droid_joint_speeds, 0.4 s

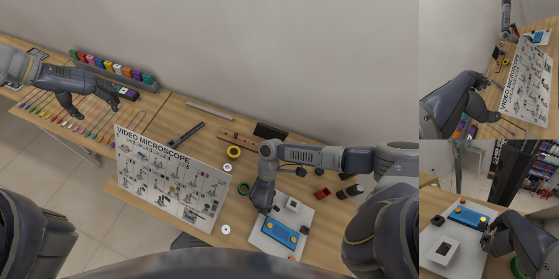R joints 47 58 -128 80 96 -80 -102, 220 -217 45, -24 -31 -92, -85 53 5, 13, tips 15 27 124, 15 66 125, 7 43 74, -10 40 66, -21 39 60. L joints 75 68 -58 101 101 -99 -44, 401 291 391, 0 0 -100, -36 93 0, 70, tips 15 -5 125, 21 -89 126, 4 -89 125, -12 -90 122, -27 -89 109. Torso joints 748. Base. Head 0 60. Camera 100 1 772, 49 0 -87, 0 -100 0

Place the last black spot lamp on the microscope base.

[0.02, 0.21, 0.13, 0.23, 0.16, -0.07, 0.16, 0.87, 0.000, 0.000, 0.000, 0.000, 0.000, 0.000, 0.000, 0.000, 0.000, 0.000, 0.000, 0.000, 0.000, 0.000, 0.000, 0.00, 0.00, 0.00, 0.00, 0.00, 0.00, 0.00, 0.27, 0.000, 0.000, 0.000, 0.000, 0.000, 0.000, 0.000, 0.000, 0.000, 0.000, 0.000, 0.000, 0.000, 0.000, 0.000, -0.001, 0.000, 0.000, 0.000, 0.00, 0.00]
